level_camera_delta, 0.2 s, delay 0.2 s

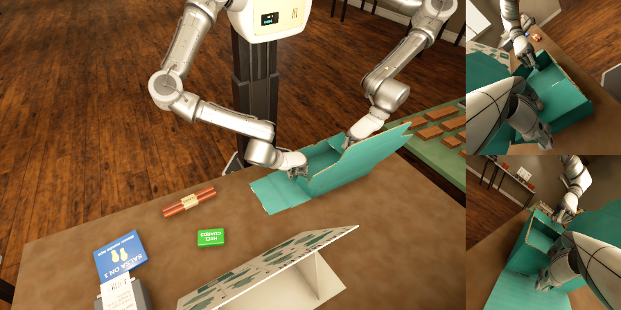R 183 763 661, 25 97 6, 94 -26 21, 0, tips 18 41 123, 20 57 124, 7 49 67, -11 47 60. L 397 717 733, 10 99 5, 88 -12 46, 16, tips 15 -23 122, 20 -63 115, 7 -48 71, -11 -45 63. Base. Camera 1595, -5 70 71, 100 8 0

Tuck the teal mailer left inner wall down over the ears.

R501502500500500500500t501509496i501492496m500500501r500499500 L504501505495500511490t500492498i498491506m500499501r500501503 B500500500
